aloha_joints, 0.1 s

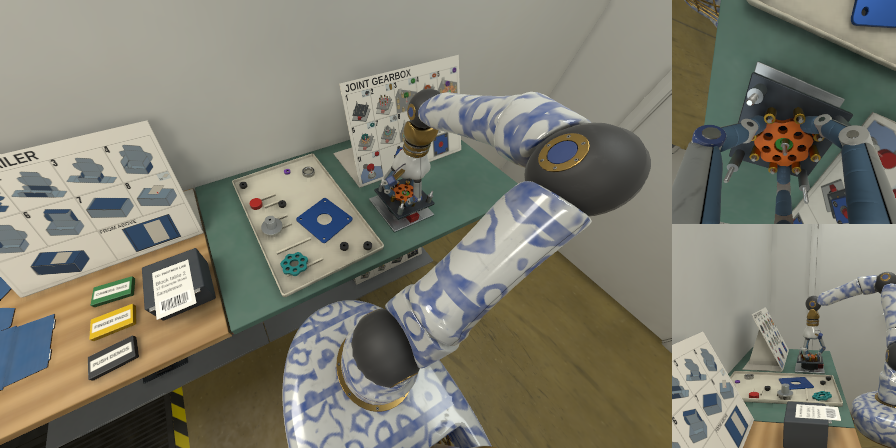R joints -86 -36 -108 106 -39 67 0, 381 -281 69, -1 -1 -100, 99 -14 -1, 61, tips 0 -31 147, 25 15 146, -49 28 146. Torso joints 447. Base. Camera 6 118 613, 54 -27 -80, -45 -89 0
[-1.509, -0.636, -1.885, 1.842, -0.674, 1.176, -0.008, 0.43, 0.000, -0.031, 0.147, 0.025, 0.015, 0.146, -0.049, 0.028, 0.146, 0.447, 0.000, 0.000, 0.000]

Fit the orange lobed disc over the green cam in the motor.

[-1.510, -0.637, -1.886, 1.844, -0.676, 1.173, -0.006, 0.33, 0.000, -0.030, 0.146, 0.023, 0.013, 0.145, -0.047, 0.026, 0.146, 0.447, 0.000, 0.000, 0.000]
